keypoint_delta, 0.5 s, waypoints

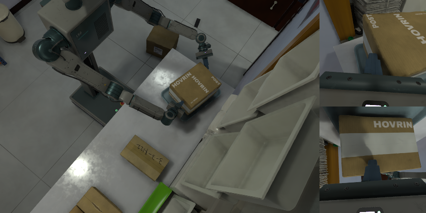R 245 1452 560, 52 50 69, -80 -1 61, 0. L 434 1449 833, 28 48 -83, -95 1 -31, 0. Camera 1614, 6 94 34, 100 -7 0

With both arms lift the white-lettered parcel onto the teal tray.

R502526506504496501496496506 L499526494494496496494496495
